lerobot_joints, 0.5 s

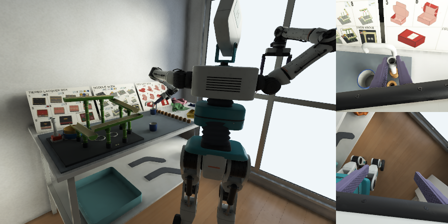R joints 6 133 27 107 -38 102 -149, 300 -323 1225, 0 0 -100, 0 -100 0, 128. L joints 96 51 -122 80 -131 81 117, 564 562 900, 20 74 -64, 97 -26 0, 23. Torso joints 362. Base. Camera -975 52 1285, 93 24 -28, 25 -97 3
{"right_j1.pos": 5.9, "right_j2.pos": 132.9, "right_j3.pos": 26.9, "right_j4.pos": 106.7, "right_j5.pos": -38.1, "right_j6.pos": 102.1, "right_j7.pos": -148.8, "right_grip.pos": 100, "left_j1.pos": 95.7, "left_j2.pos": 50.6, "left_j3.pos": -122.3, "left_j4.pos": 79.5, "left_j5.pos": -130.6, "left_j6.pos": 80.7, "left_j7.pos": 117.1, "left_grip.pos": 18, "t1.pos": 362.2, "forward.pos": 0.0, "left.pos": 0.0, "turn_left.pos": 0.0}

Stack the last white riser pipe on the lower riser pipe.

{"right_j1.pos": 5.9, "right_j2.pos": 132.9, "right_j3.pos": 26.9, "right_j4.pos": 106.7, "right_j5.pos": -38.1, "right_j6.pos": 102.1, "right_j7.pos": -148.8, "right_grip.pos": 100, "left_j1.pos": 100.8, "left_j2.pos": 54.2, "left_j3.pos": -121.0, "left_j4.pos": 84.2, "left_j5.pos": -130.1, "left_j6.pos": 84.9, "left_j7.pos": 113.6, "left_grip.pos": 1, "t1.pos": 362.2, "forward.pos": 0.0, "left.pos": 0.0, "turn_left.pos": 0.0}
